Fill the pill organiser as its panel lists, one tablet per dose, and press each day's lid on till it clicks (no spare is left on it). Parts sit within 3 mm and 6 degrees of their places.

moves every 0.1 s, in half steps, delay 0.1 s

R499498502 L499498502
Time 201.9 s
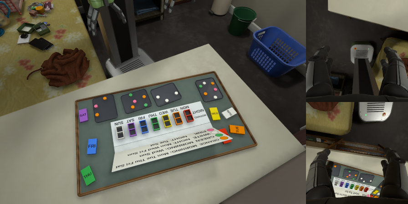C561 R452612410500600500581500559126t518426647i518574647m482574647r482426647e422574476 L535612449500600500419500441126t518574647i518426647m482426647r482574647e507566519

B502500498
B509500494
B517500488
B526499481
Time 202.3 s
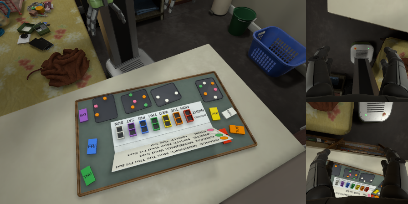C561 R452612408500600500582500557126t518426647i518574647m482574647r482426647e423574473 L535612446500600500418500442126t518574647i518426647m482426647r482574647e509566515

B534499476
B541499471
B547498467
L501502498 B551497463
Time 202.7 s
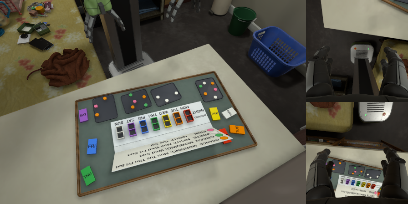C561 R452612393500600500587500550126t518426647i518574647m482574647r482426647e428574461 L538612424500600500414500449126t518574647i518426647m482426647r482574647e517566496

B554497461
B555498460
B556498459
B556497460
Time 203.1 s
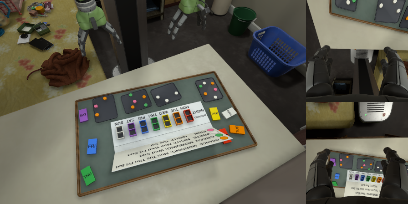C561 R449612372500600500592500539126t518426647i518574647m482574647r482426647e433574444 L538613393500600500408500460126t518574647i518426647m482426647r482574647e526566467

B554497461
B551498464
B546498467
R498498506 B540498471
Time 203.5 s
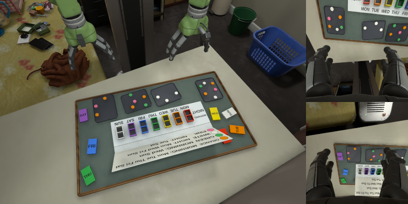C561 R444613354500600501596500529126t518426647i518574647m482574647r482426647e436574427 L535613364500600500404500471126t518574647i518426647m482426647r482574647e531566440

B533499476
B525500481
B517500487
B509500494
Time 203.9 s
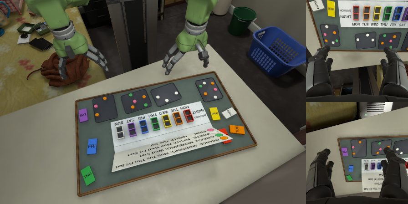C561 R440612344500600500597500523126t518426647i518574647m482574647r482426647e437574419 L532613350500600500403500477126t518574647i518426647m482426647r482574647e533566426

hold
hold
hold
hold
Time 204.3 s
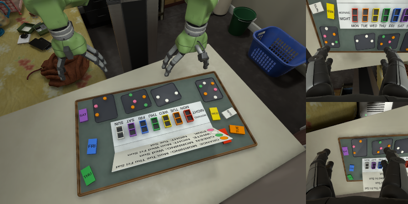C561 R440612345500600500597500523126t518426647i518574647m482574647r482426647e437574418 L532612350500600500403500477126t518574647i518426647m482426647r482574647e533566425

hold
hold
hold
hold
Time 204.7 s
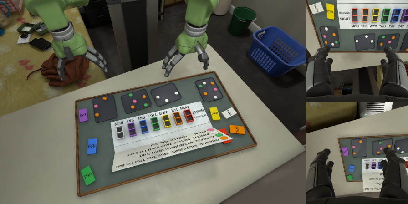C561 R440613344500600501597500523126t518426647i518574647m482574647r482426647e437574418 L532613349500600500403500477126t518574647i518426647m482426647r482574647e533566425

hold
hold
hold
hold
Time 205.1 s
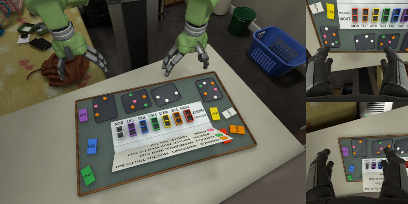C561 R440612345500600500597500523126t518426647i518574647m482574647r482426647e437574418 L532612350500600500403500477126t518574647i518426647m482426647r482574647e533566425

hold
hold
hold
hold
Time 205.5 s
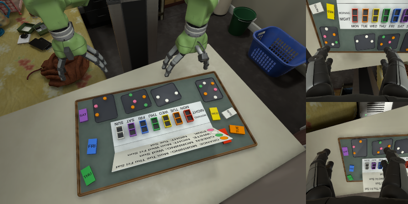C561 R440613345500600500597500523126t518426647i518574647m482574647r482426647e437574418 L532613349500600500403500477126t518574647i518426647m482426647r482574647e533566425

hold
hold
hold
hold
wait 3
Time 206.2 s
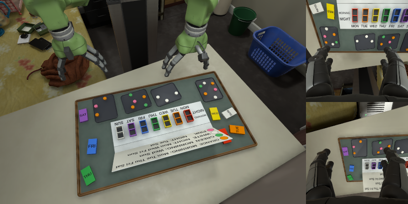C561 R440612345500600500597500523126t518426647i518574647m482574647r482426647e437574418 L532612349500600500403500477126t518574647i518426647m482426647r482574647e533566425

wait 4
R499500502496500500500t500503500i500497500m500497500r500503500 L513496501498500499500t500497500i500504500m500504500r500496500
R499498502500500500500t500509500i500491500m500491500r500509500 L499498502500500500500t500491500i500509500m500509500r500491500
R501498503t500512500i500488500m500488500r500512500 L492500503t500488500i500512500m500512500r500488500
Rt500510500i500489500m500489500r500511500 Lt500489500i500511500m500511500r500489500
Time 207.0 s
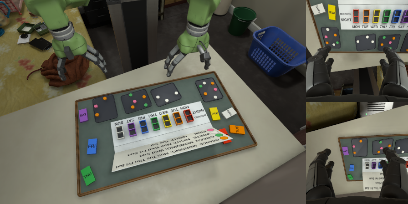C561 R440612345500600500597500523119t518432647i518568647m482568647r482432647e437574418 L532612349500600500403500477120t518568647i518432647m482432647r482568647e533566425

Rt500508500i500489500m500489500r500511500 Lt500492500i500511500m500511500r500489500
Rt500506500i500489500m500489500r500511500 Lt500494500i500511500m500511500r500489500
Rt500505500i500489500m500489500r500511500 Lt500495500i500511500m500511500r500489500
R501500503498500499500t500506500i500489500m500489500r500511500 L506498502t500495500i500511500m500511500r500489500
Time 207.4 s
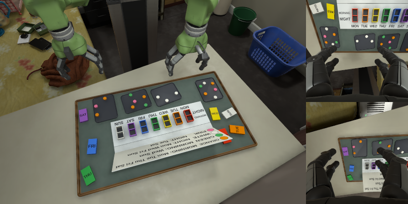C561 R440612345500600501597500523095t518443647i518554647m482554647r482446647e437574418 L532612349500600500403500477095t518557647i518446647m482446647r482554647e533566425

R501500503489500500500t500507499i500489496m500489496r500511496 L529492498494500498500t500493500i500511496m500511496r500489496
R501498503480500501500t500508499i500489492m500489492r500511492 L554486493490500498500t500492500i500511492m500511492r500489492
R500496504477500498500t500508500i500488487m500488487r500512487 L560482493488498498500t500491499i500512486m500512486r500488486
R503494503477502498500t500509497i500488487m500488487r500512487 L562480494488498498500t500491496i500512487m500512487r500488487
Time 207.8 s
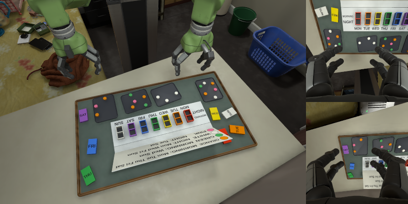C561 R440612344500600491597502523072t518451646i518540642m482540642r482460642e437579423 L539611348501600496403500477073t518549647i518460642m482460642r482540642e535567426

R510478497474504496500t500509493i500489491m500489491r500511491 L583474491486500497500t500491493i500511491m500511491r500489491
R518462492471508493500t500509490i500490496m500490496r500510496 L606470487483500494500t500491490i500511496m500511496r500489496
R522454487478510491500t500511487i500491499m500491499r500509499 L610468487481498493500t500488487i500509499m500509499r500490499
R521452484488510493500t500511490i500494499m500494499r500506499 L603470488482498495500t500489491i500505500m500505500r500495500
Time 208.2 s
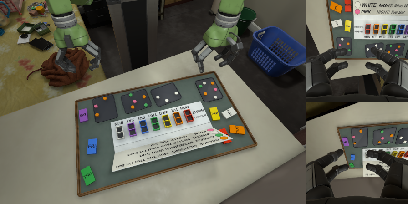C561 R443607343503596471598502518047t518463638i518526631m482526631r482474631e437583428 L559605345504599484403500476047t518537638i518474631m482474631r482526631e539566425

R516462487497506497500t500509494i500495499m500495499r500505499 L585476490485500494500t500492494i500504500m500504500r500496500
R512476492504504500500t500506499 L565480493489500496500t500494498
R506488496506502500500t500505500 L542486497493500497500t500495499
R502494501506500500500t500506500 L524490499494500498500t500494500
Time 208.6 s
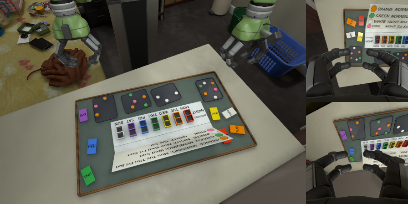C561 R446600339504595470599500513031t518474631i518521630m482521630r482479630e437581423 L576600342506597475403499476031t518526630i518479631m482479631r482521631e543566424

Rt500505499i500498499m500498499r500502499 L510494502t500496500i500502499m500502499r500498499
Rt500505498i500495498m500495498r500505498 Lt500496499i500505498m500505498r500495498
Rt500500499i500499500m500499500r500501500 Lt500501500i500501500m500501500r500499500
Rt500500501i500502501m500502501r500498501 L497500501t500500501i500499501m500499501r500501501
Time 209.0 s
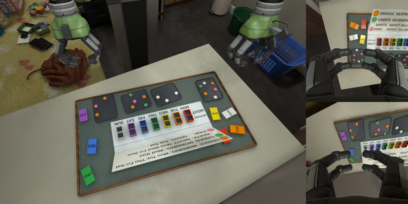C561 R446599340503596472599500513022t518480630i518518629m482518629r482482629e437580423 L579599342506596473403500476023t518520630i518482629m482482629r482518629e543566424

Rt500499501 Lt500500501
Ri500502501m500502501r500498501
Lr500501500
hold
hold
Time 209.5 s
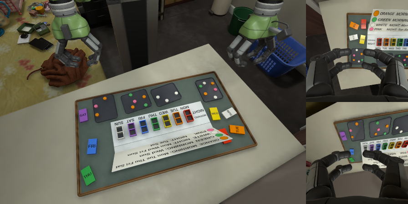C561 R446599340504596472599500513025t518479630i518520631m482520631r482480631e437580422 L578599342506596473403500476025t518521631i518480631m482480631r482520631e543566424

hold
R499498504 L499498504
hold
L499498504
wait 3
R499504502 L499504502
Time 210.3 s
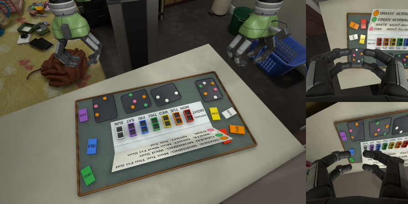C561 R446599340504596472599500513025t518479630i518520631m482520631r482480631e437580423 L578599342506596473403500476025t518521631i518480631m482480631r482520631e543566424

R499514502e500514500 L499514502e500516500
R499526504e500526500 L499526502e500528500
R497536503e500536500 L499536502e499536502
R497544501e499542502 L499544502e499540502
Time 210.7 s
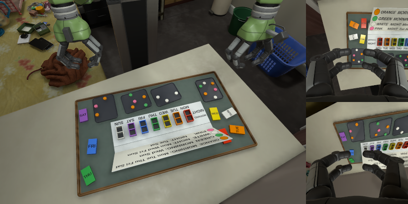C561 R446604340504596472599500513025t518479630i518520631m482520631r482480631e437585423 L578604342506596473403500476025t518521631i518480631m482480631r482520631e543571424

R499548502e500544500 L499546502e499544502
R499546502e500544500 L499544502e500544500
R499544502e501544498 L499542502e500544500
R499542502e501544498 L499542502e500544500
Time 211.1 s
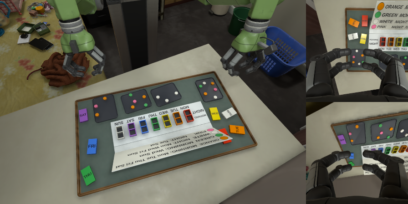C561 R446614340503596472599500514025t518479630i518520631m482520631r482480631e437595423 L578614342506596473403500476025t518521631i518480631m482480631r482520631e543581424

R501540503e501542498 L499540502e500544500
R501540503e501542498 L499540502e500544500
R499542502e501542498 L499540502e500544500
R499542502e501542498 L499542502e500542500
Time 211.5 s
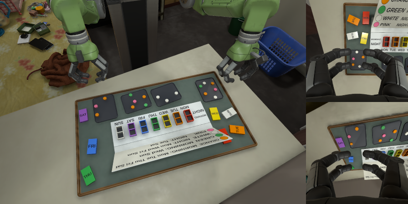C561 R446624340504596472599500513025t518479630i518520631m482520631r482480631e437604423 L578624342506596473403500476025t518521631i518480631m482480631r482520631e543591424

R499542502e501542498 L499542502e500542500
R499540502e501542498 L499540502e500544500
R499542502e501542498 L499542502e500544500
R499542502e501542498 L499540502e500542500
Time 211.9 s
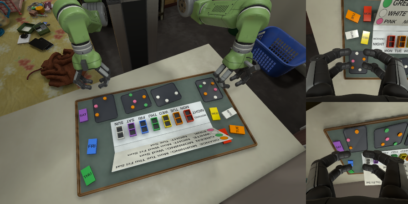C561 R446633340504596472599500513025t518479630i518520631m482520631r482480631e437614423 L578633342506596473403500476025t518521631i518480631m482480631r482520631e543600424

R499540502e501542498 L499540502e500542500
R499540502e501542498 L499540502e500542500
R499542502e500542500 L499542502e500542500
R499540502e501540498 L499540502e500542500
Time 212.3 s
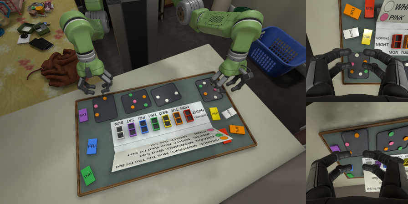C561 R446642340504596472599500513025t518479630i518520631m482520631r482480631e437623423 L578642342506596473403500476025t518521631i518480631m482480631r482520631e543609424

R499534502e501536498 L499532502e501538498
R499522502e500530496 L499522502e501532498
R499512502e501516496 L499512502e501518498
hold
